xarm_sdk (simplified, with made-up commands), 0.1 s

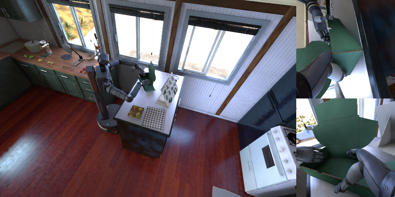R 588 -44 70, 10 75 -65, 98 5 20, 96, tips 15 -19 120, 21 112 121, 4 113 122, -13 113 118, -30 115 94. L 633 147 29, 70 4 -71, -5 100 1, 5, tips 4 -36 123, 20 -55 123, 4 -56 123, -12 -57 121, -27 -58 109. Base. Camera 194 -1512 1327, 20 65 -73, 97 -25 4
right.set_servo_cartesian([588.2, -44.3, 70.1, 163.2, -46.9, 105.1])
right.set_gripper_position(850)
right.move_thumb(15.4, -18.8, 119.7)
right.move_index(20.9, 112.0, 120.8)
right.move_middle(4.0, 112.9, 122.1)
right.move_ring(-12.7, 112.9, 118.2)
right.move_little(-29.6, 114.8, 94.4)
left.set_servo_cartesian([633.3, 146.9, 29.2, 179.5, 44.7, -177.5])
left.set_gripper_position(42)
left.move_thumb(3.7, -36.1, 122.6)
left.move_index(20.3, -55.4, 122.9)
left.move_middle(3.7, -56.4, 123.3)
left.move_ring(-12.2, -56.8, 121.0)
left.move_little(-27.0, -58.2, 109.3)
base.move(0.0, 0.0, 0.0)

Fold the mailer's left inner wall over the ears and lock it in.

right.set_servo_cartesian([587.9, -46.5, 62.5, 164.3, -46.7, 104.0])
right.move_thumb(15.4, -19.4, 119.2)
right.move_index(20.7, 111.5, 121.2)
right.move_middle(4.4, 112.6, 122.2)
right.move_ring(-22.5, 110.7, 119.0)
right.move_little(-28.1, 116.8, 91.5)
left.set_servo_cartesian([637.3, 144.7, -2.8, 178.7, 45.2, -179.1])
left.set_gripper_position(0)
left.move_thumb(16.7, -59.6, 114.6)
left.move_index(20.1, -50.7, 121.0)
left.move_middle(3.8, -55.4, 122.5)
left.move_ring(-12.1, -55.5, 120.9)
